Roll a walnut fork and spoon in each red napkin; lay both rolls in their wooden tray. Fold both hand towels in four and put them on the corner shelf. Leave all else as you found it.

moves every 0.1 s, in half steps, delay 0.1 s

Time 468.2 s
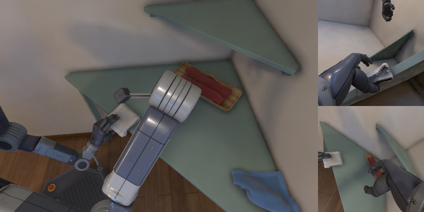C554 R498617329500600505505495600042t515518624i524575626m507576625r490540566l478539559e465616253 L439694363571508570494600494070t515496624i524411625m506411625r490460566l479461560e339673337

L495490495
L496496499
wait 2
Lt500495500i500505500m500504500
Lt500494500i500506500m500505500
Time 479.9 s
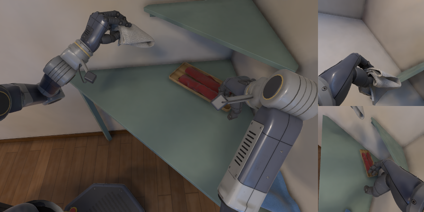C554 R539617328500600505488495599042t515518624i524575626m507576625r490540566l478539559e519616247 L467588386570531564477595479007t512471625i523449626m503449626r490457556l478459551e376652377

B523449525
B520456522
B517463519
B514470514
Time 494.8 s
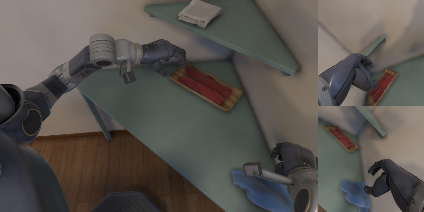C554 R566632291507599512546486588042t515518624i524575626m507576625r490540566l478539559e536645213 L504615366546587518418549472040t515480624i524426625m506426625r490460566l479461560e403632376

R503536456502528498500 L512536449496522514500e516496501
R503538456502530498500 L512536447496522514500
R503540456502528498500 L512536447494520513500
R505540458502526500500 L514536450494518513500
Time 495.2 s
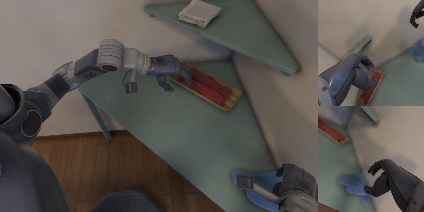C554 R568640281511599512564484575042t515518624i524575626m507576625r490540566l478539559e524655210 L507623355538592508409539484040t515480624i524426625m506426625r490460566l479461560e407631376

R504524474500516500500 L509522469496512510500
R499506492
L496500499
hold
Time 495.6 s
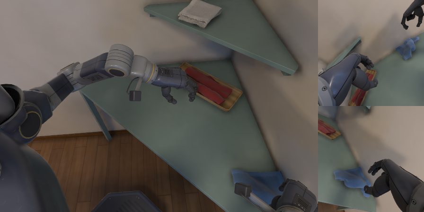C554 R569647274513599511574483564042t515518624i524575626m507576625r490540566l478539559e515661211 L509630346531595502405531494040t515481624i524426625m506426625r490460566l479461560e411631376

hold
L498498500
R501508508498496498500t500504500i500496500m500496500e498500498
R504524523495484495500e494504501
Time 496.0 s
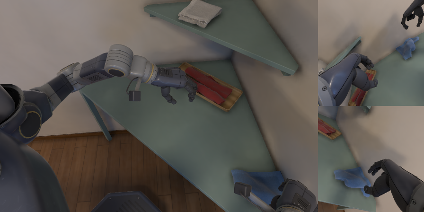C554 R569647274513599511574483565042t515518624i524575626m507576625r490540566l478539559e515661211 L509630346531595502405531493040t515481624i524426625m506426625r490460566l479461560e410631376

R507536531491476493500t500504500m500496500e493506507
R509538536491474493500t500505499i500497499e497506508
R509536534491476491500t500501500i500499500
R509534530491476491500
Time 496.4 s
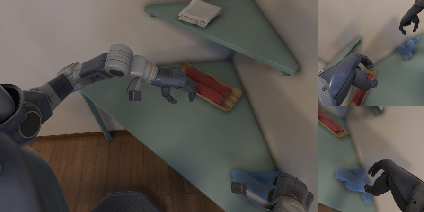C554 R571654280516598508563484576033t515523624i524571626m507572625r490540566l478539559e514662212 L509630346531595502405531493040t515480624i524426625m506426625r490460566l479461560e410631376

R510534528491474493500
R512534528491474493500
R514534526491474491500
R514534525491474491500
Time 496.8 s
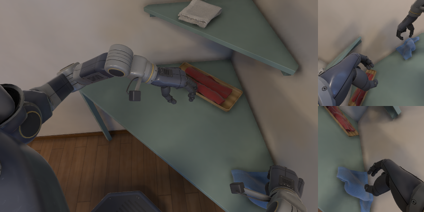C554 R574662287521598504546486588033t515523624i524571626m507571625r490540566l478539559e515662213 L509630346531595502405531493040t515481624i524426625m506426625r490460566l479461560e411631376

R515532523493476493500
R519532521495480491500
R521532522496480489500
R521532520495480491500
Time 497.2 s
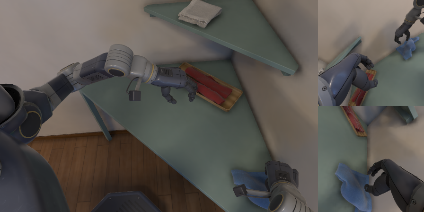C554 R578670292526596503529489595033t515523624i524571626m507571625r490540566l478539559e517661213 L509630346531595502405531493040t515481624i524426625m506426625r490460566l479461560e410631376

R524530518497480491500e518488499
R524530516497480491500
R524530514498480490500
R522528514498480490500
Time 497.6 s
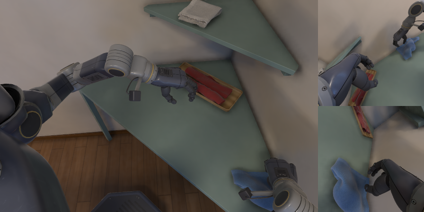C554 R584677296532595504513491599033t515523624i524571626m507571625r490540566l478539559e521659214 L509630346531595502405531493040t515481624i524426625m506426625r490460566l479461560e410631376

R519526509495480491500
R513526506495480491500
R510524504497484493500
R506522501
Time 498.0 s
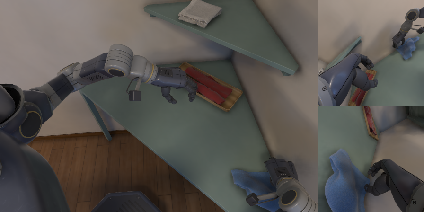C554 R589683299538592507497494600033t515523624i524571626m507571625r490540566l478539559e524657215 L509630346531595502405531493040t515481624i524426625m506426625r490460566l479461560e410631376

R504520501
R502518500
R502516500
R502514498
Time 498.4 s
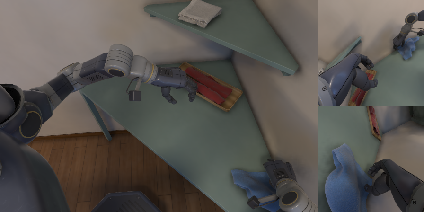C554 R590688299538592507494495600033t515523624i524571626m507571625r490540566l478539559e523658215 L509630346531595502405531493040t515481624i524426625m506426625r490460566l479461560e410631376

R500510498
R500504498
hold
R498498500
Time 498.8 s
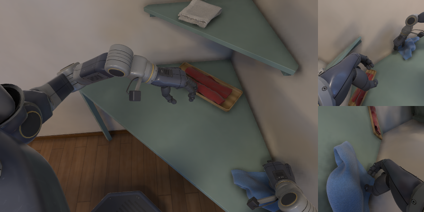C554 R591691299538592507494495600033t515523624i524571626m507571625r490540566l478539559e523658216 L509630346531595502405531493040t515480624i524426625m506426625r490460566l479461560e410631376

hold
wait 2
R500504500
R502510498
R504514499
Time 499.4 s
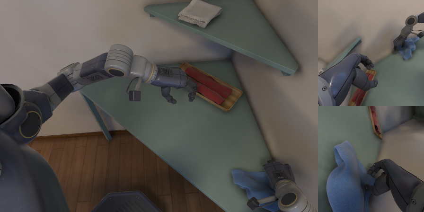C554 R591692299538592507494495600033t515523624i524571626m507571625r490540566l478539559e523658216 L509630346531595502405531493040t515481624i524426625m506426625r490460566l479461560e410631376

R504514499
R500508500
hold
R498504500500500500500
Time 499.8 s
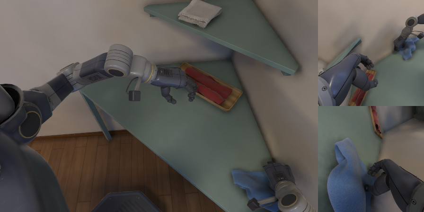C554 R592693299539592508494494600033t515523624i524570626m507571625r490540566l478539559e523659216 L509630346531595502405531493040t515481624i524426625m506426625r490460566l479461560e410631376

Ri500501500
R498506500
hold
R498504500
Rt500504500i500496500m500496500
Rt500505500
Ri500495500m500496500
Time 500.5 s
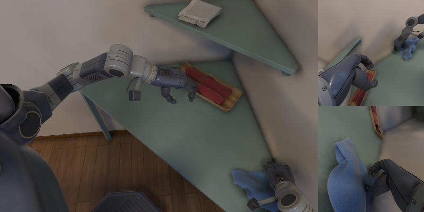C554 R592693299539592508494494600031t514524624i523569625m507570625r490540566l478539559e522659217 L509630346531595502405531493040t515481624i524426625m506426625r490460566l479461560e410631376

Rt501505500i500495500m500496500
R498506498t501505500i500495500m500496500
Rt501505500i500495500m500496500
Rt501505500i500494500m500496500
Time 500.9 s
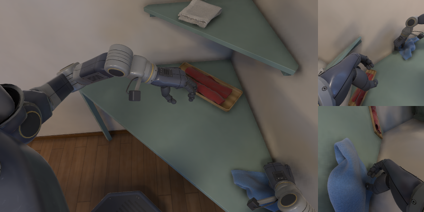C554 R592693299539592508494494600021t515529625i523565626m507565625r490540566l478539559e522659217 L509630346531595502405531493040t515480624i524426625m506426625r490460566l479461560e410631376

Rt500505500i500494500m500496501
R498506498t500505500i500493500m500495501
Rt500505500i501499499m500495500
R499506496t500505499m500494499
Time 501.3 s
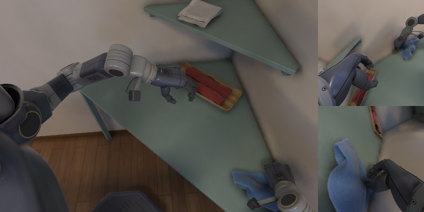C554 R592693299539592508494494600012t515534625i523561626m507560626r490540566l478539559e522659217 L509630346531595502405531493040t515480624i524426625m506426625r490460566l479461560e410631376

Rt500506499m500494499
Rt500505500i500501500m500494500
Rm500495500
Rt500504500i500501500m500494500
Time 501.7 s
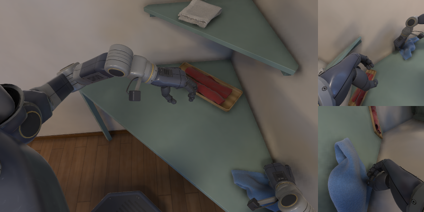C554 R592693299539592508494494600004t515539625i524562625m507554626r490540566l478539559e522659217 L509630346531595502405531493040t515481624i524426625m506426625r490460566l479461560e411631376

R498506500t500507499m500493499
hold
Rt500506499m499496498
R498506498t501513495i500497499m498492495r500500499l501500499
Rt502520492i499493498m498488493r500500497l501500497
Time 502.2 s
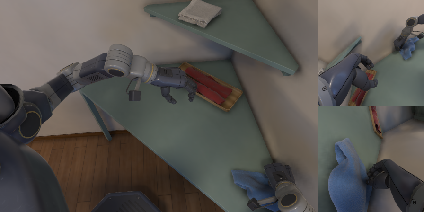C554 R592693299539592508494494600003t515539626i523562625m508552628r490540566l478539559e523659217 L509630346531595502405531493040t515481624i524426625m506426625r490460566l479461560e411631376

Rt503525489i499490497m498485492
Rr500500497
Rr500500497l501500498
Rl501501498
Rr500500497l500501498
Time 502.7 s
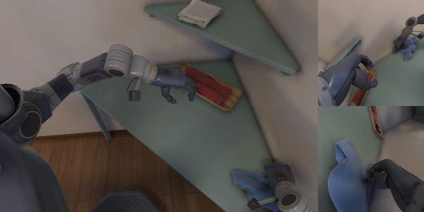C554 R593693299539592508494494600000t516542625i524560624m507549626r490540562l479539556e523659217 L509630346531595502405531493040t515481624i524426625m506426625r490460566l479461560e410631376

Rr500500497l500500498
Rl500500498
R498506500m498493496r500501497l500501498
Rl500501498
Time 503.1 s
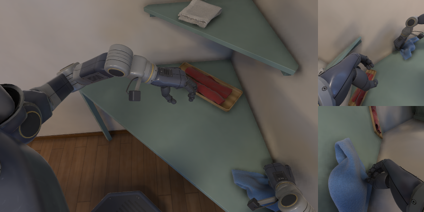C554 R593693299539592508494494600000t516544624i524559624m506545624r490540559l479540553e523659217 L509630346531595502405531493040t515481624i524426625m506426625r490460566l479461560e411631376

R498498500500500500500
R496498499r500501499l500501499
R494498497
R492494497r500501499
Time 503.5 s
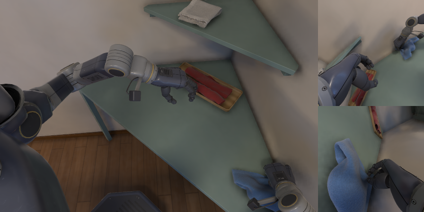C554 R592693299539592508494494600000t516546623i524561624m504541622r490541557l478541551e522659217 L509630346531595501405531493040t515481624i524426625m506426625r490460566l479461560e411631376

R490488498r500501499
R490484498
R490482498r499501499
R488480500
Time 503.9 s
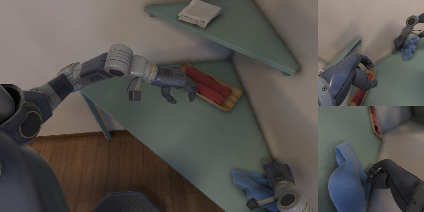C554 R591691299539592508494494600000t516546623i524561625m504541622r490542556l478542551e522659216 L509630346531595502405531493040t515481624i524426625m506426625r490460566l479461560e411631376

R486478500
R482476499
R480474497
R476472496
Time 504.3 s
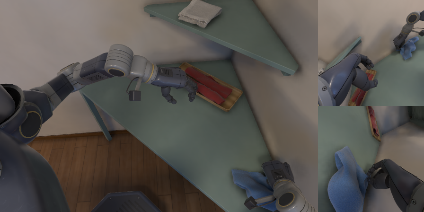C554 R588686299539592508494494600000t516546623i524561625m504541622r490543556l478542551e521659215 L509630346531595502405531493040t515481624i524426625m506426625r490460566l479461560e411631376

R478474499
R486484500
R494492499
hold
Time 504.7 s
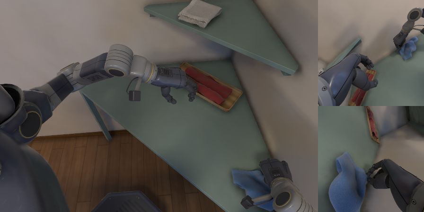C554 R584682298539592508494494600000t516546623i524561625m504541622r490543556l478542551e520659214 L509630346531595502405531493040t515481624i524426625m506426625r490460566l479461560e411631376

hold
R490486500499498504500 L493502507496498499500
R482472501499496506500 L486506514492496499500
R479464505501496506500 L483506516490496500500
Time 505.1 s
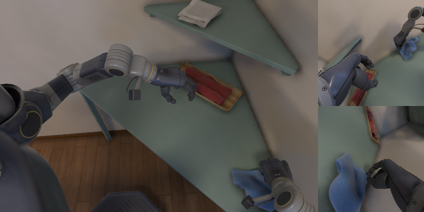C554 R583680298537593508493494600000t516546623i524561625m504541622r490543556l478542551e521659214 L509630347531595500405531492040t515480624i524426625m506426625r490460566l479461560e410632376

R479462505501496508500 L483506516490498500500
R481462505501496508500e525480496 L485508516490498500500
R481464507501496506500 L485508516490496500500
R481462507501496506500 L485508516490496500500
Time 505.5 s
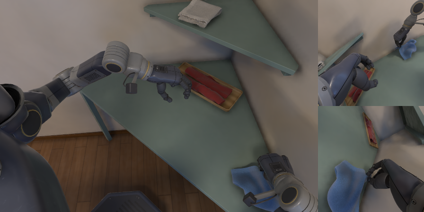C554 R579672300532594510490493599000t516547623i524561625m504541622r490543556l478542551e525656214 L505632351531595493405530487040t515481624i524426625m506426625r490460566l479461560e405636374

R480460509501496508500t501517492 L483508516490496500500
R480460511501498508500 L483506516490496498500
R480460513501498508500 L483506516490498498500
R481458515501496506500 L485508516492498501500
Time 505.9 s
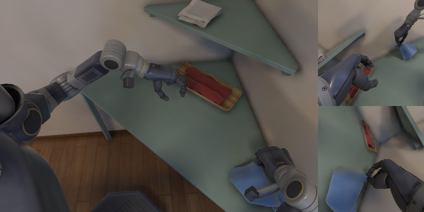C554 R575665302527596511489492599000t516547623i524561625m504541622r490543556l478542551e529652214 L503634353531594487406529483040t515481624i524426625m506426625r490460566l479461560e401639372

R481456515501496506500 L485508516492496501500
R481454517501496508500 L485508516490496500500
R481452519501496508500 L483508516490496500500
R481450519501496506500e530468513 L483508516490498500500
